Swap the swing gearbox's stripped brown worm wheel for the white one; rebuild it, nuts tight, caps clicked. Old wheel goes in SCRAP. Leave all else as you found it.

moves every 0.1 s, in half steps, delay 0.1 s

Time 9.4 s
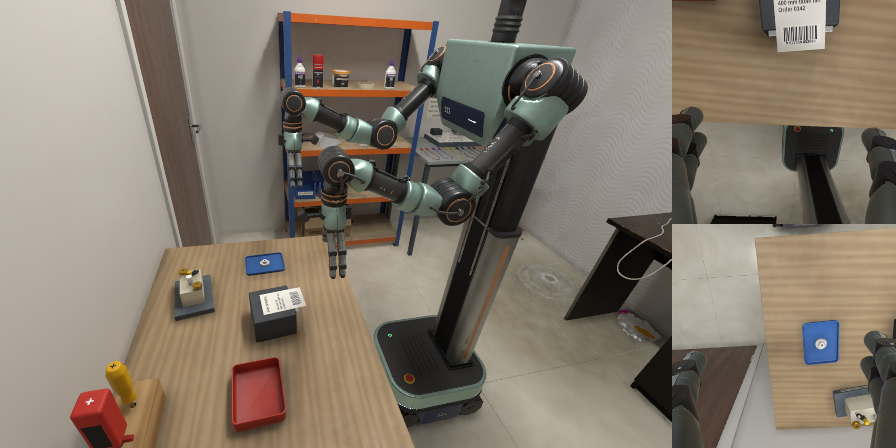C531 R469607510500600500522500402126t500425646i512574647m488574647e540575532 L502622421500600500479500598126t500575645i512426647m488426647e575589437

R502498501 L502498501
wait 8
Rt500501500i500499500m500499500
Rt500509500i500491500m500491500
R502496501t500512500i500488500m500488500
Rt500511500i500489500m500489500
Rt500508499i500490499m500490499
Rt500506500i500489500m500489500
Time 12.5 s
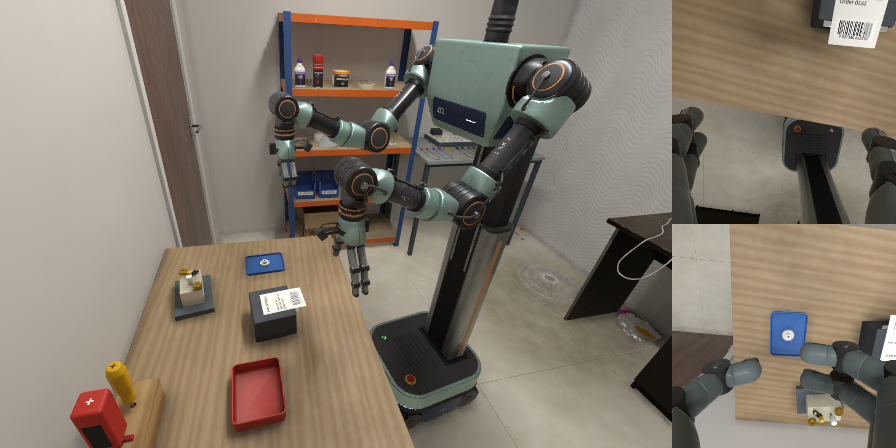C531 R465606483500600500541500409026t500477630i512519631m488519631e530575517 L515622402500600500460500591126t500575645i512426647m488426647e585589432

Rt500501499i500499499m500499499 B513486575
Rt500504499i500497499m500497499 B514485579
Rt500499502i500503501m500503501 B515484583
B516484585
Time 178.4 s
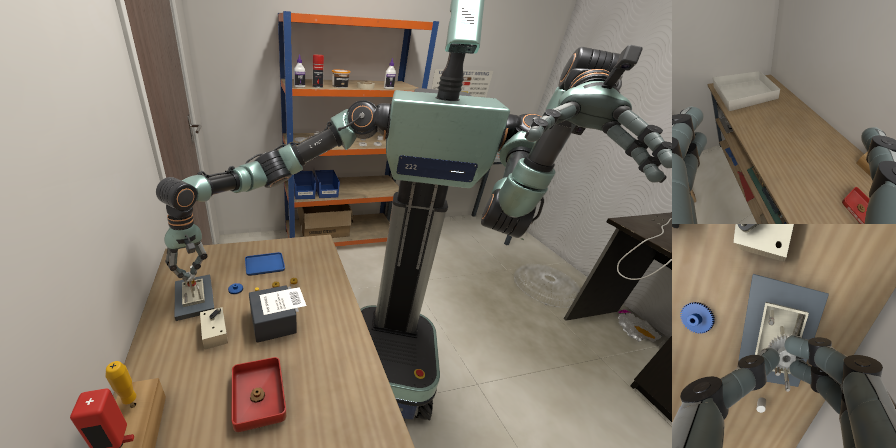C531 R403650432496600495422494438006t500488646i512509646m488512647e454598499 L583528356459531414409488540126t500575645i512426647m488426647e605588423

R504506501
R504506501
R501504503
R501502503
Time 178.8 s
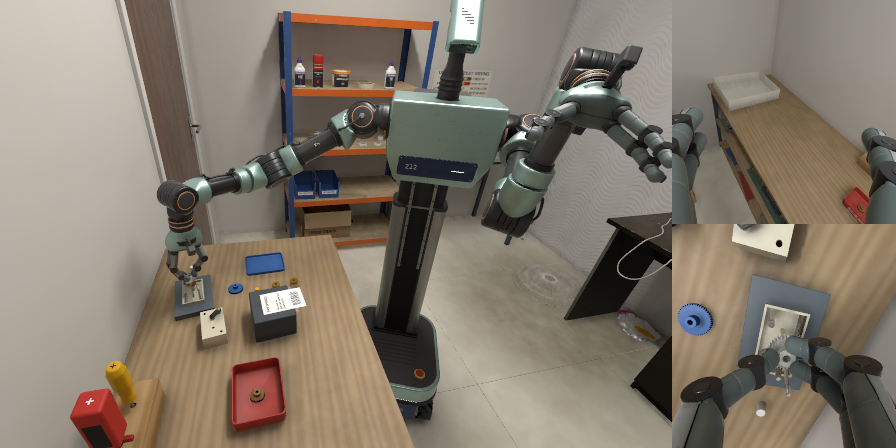C531 R403652432496600495422494438006t500488646i512509646m488512647e455598498 L583528356459531414409488540126t500575645i512426647m488426647e605588423

hold
hold
R504516501
R504536501
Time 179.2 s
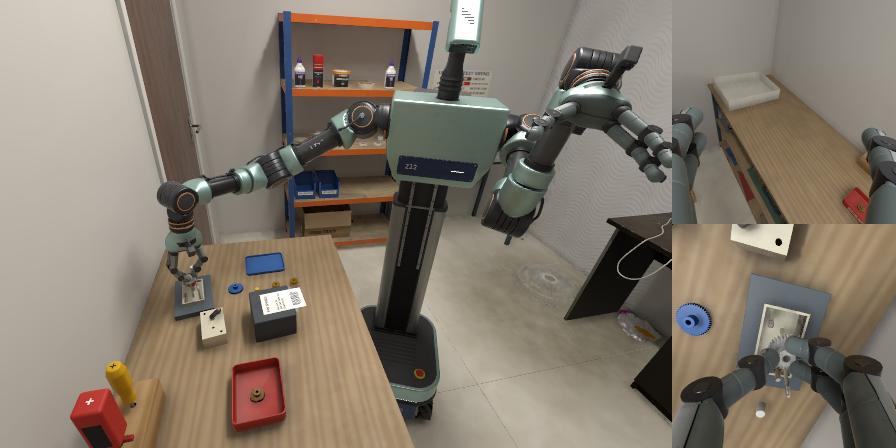C531 R403654432496600495422494438006t500488646i512509646m488512647e455599498 L583528356459531414409488540126t500575645i512426647m488426647e605588423

R503552503
R503552503
R503548503
R503540503
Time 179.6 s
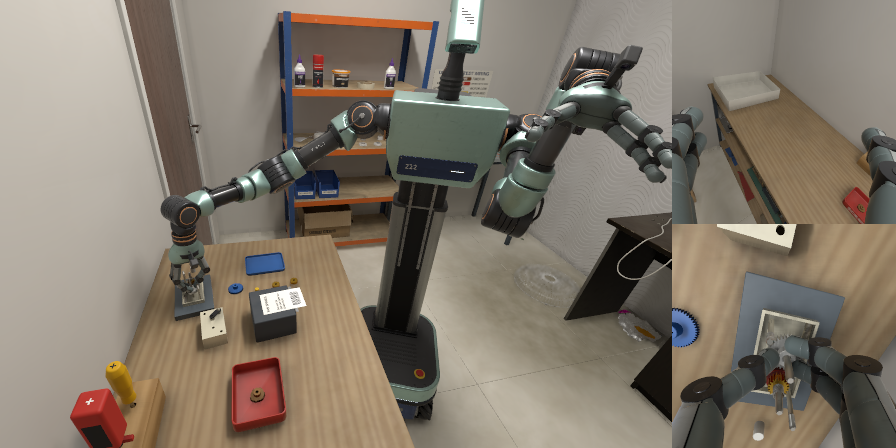C531 R403665432497600495422494438006t500488646i512509646m488512647e458603496 L583528356459531414409488540126t500575645i512426647m488426647e605588423

R504522501
hold
hold
R501498503
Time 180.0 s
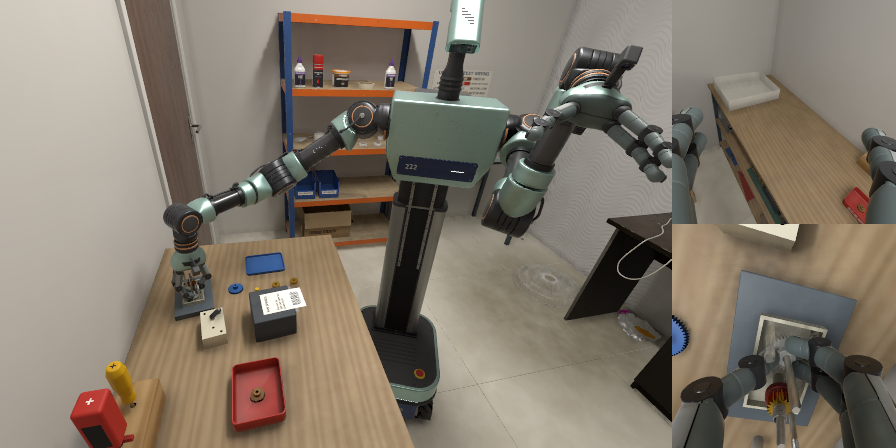C531 R403668432496600495422494438006t500488646i512509646m488512647e458604495 L584528356459531414409488540126t500575645i512426647m488426647e605588423

hold
hold
Rt500503499
Rt500501500i500499500m500499500
Rt500499500i500501500m500501500
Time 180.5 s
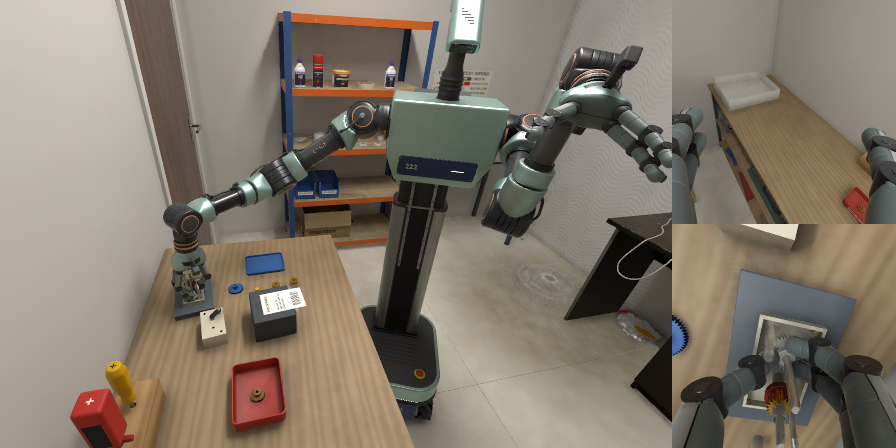C531 R403668432496600495422494438006t500487646i512509646m488512647e458603495 L583528356459531414409488540126t500575645i512426647m488426647e605588423

Rt500498500i500502500m500502500
Rt500496500i500504500m500504500
Rt500496500i500504500m500504500
Rm500504500
Rm500503500
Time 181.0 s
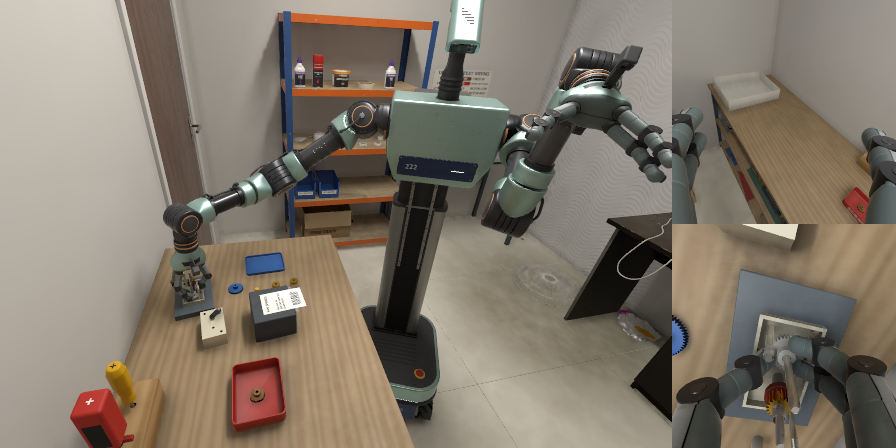C531 R403668432496600495422494438014t500483646i512513646m488515647e458604495 L583528356459531414409488540126t500575645i512426647m488426647e605588423

Rm500503500
hold
R504492501
R504472501
R501446503i500501500m500500501
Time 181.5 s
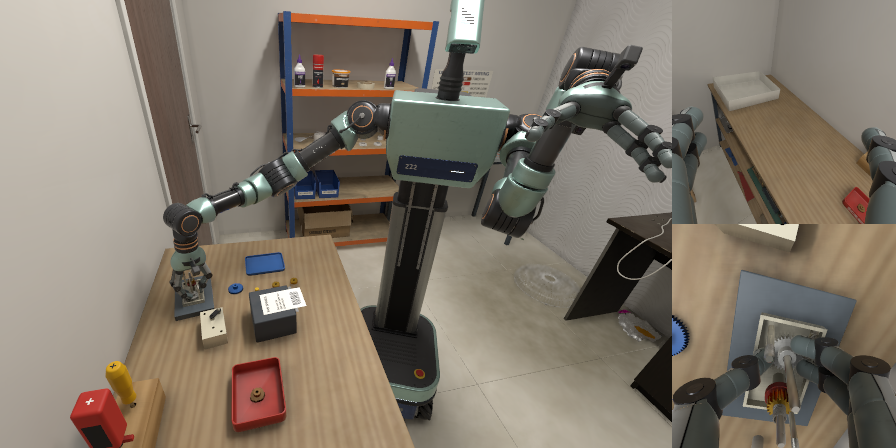C531 R403666432496600495422494437016t500483646i512514646m488518647e458603496 L583528356459531414409488540126t500575645i512426647m488426647e605588423

R501426503m500499500
R502418505i500502501m500498500
R500432511501502498500
R496454518503508497500
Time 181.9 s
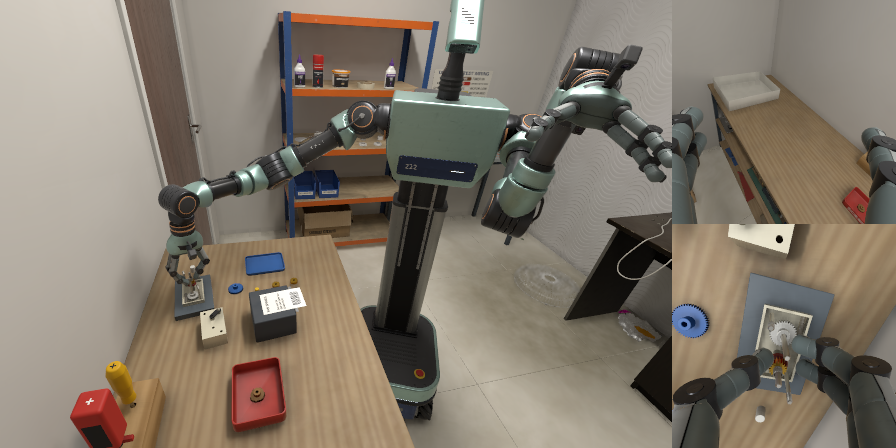C531 R403652433496600495422494438017t500483646i512515646m488517647e454598499 L584528356459531414409488540126t500575645i512426647m488426647e605588423

R491478526506514496500
R488494534506518494500
R490508528506514496500
R494516521503508497500
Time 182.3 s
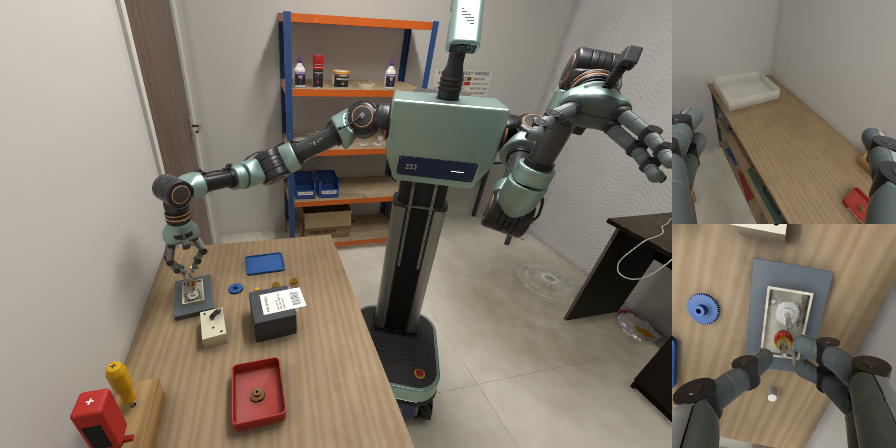C531 R400650438500600499416499446017t500483646i512515647m488516647e453596499 L583528356459531414409488540126t500575645i512426647m488426647e605588423

R500512511
hold
hold
hold
R504514501t500494500i500506500m500506500
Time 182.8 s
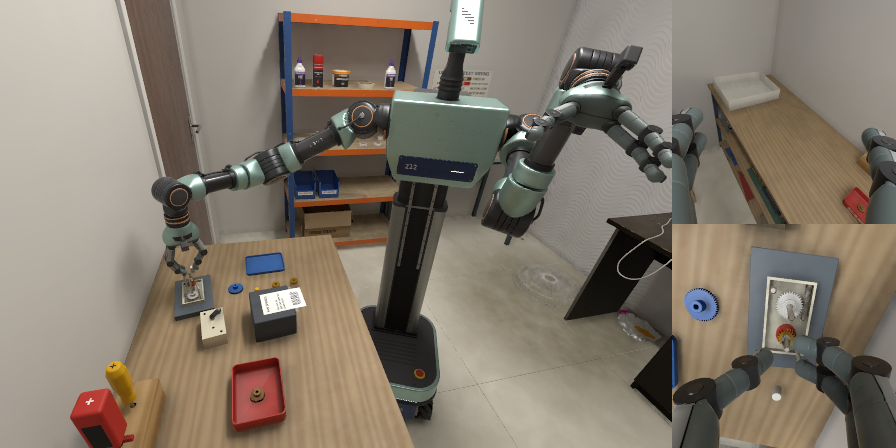C531 R400652440500600500415500447017t500483646i512516647m488516647e453596500 L583528356459531414409488540126t500575645i512426647m488426647e605588423

R502532501
R504546501
R504548501i500503500
R503542503
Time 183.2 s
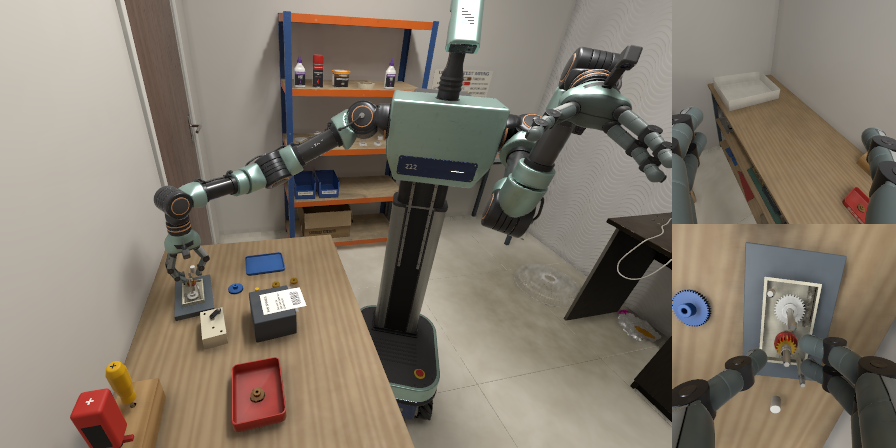C531 R400661440500600500415500447028t500477646i512521647m488522647e455599497 L583528356459531414409488540126t500575645i512426647m488426647e605588423

R504532501
R502516501
hold
hold
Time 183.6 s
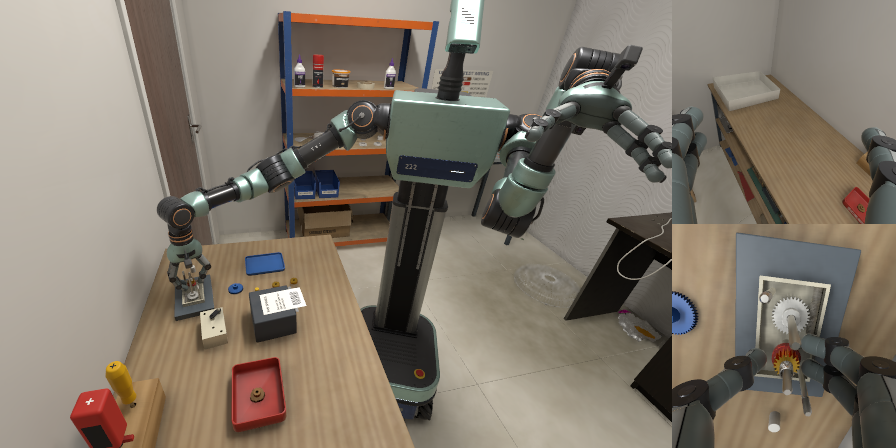C531 R400666439500600500415500447029t500477646i512522647m488522647e456601496 L583528356459531414409488540126t500575645i512426647m488426647e605588423

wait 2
Rt500506500i500495500m500495500
Rm500494500
Rt500506500i500495500
Rt500506500i500495500m500494500
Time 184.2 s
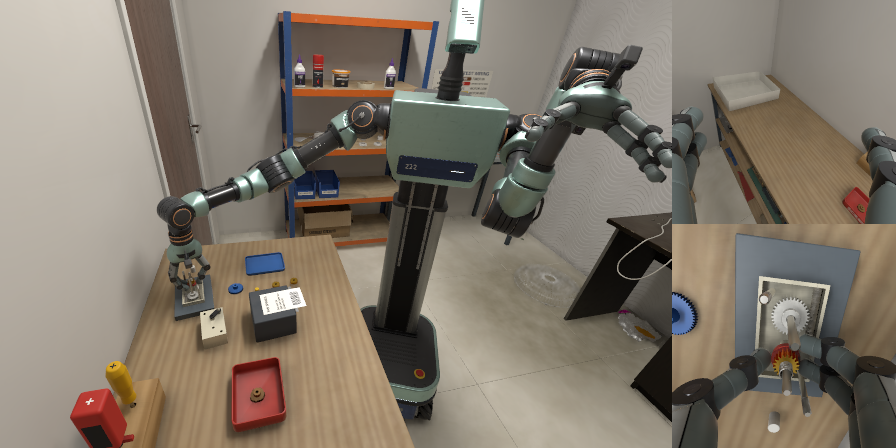C531 R400666439500600500415500447019t500482646i512518647m488517647e456601496 L583528356459531414409488540126t500575645i512426647m488426647e605588423

Rt500506500i500495500m500494500
Rt500501500i500497500m500499500
Rt500505497i500497498m500497498
Rt500508496i500495497m500494497
